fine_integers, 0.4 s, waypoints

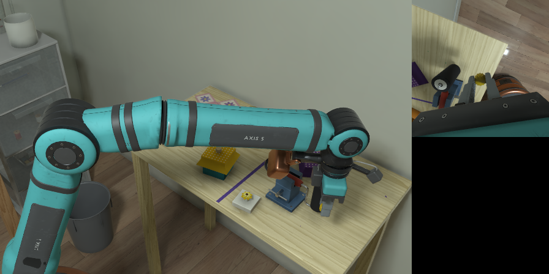R 738 -377 135, 0 0 -100, -68 -73 0, 23. Camera 120 -799 902, 43 65 -62, 83 -56 -1
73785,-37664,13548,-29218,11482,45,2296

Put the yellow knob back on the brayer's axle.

79416,-32144,16723,-29483,10821,88,1545
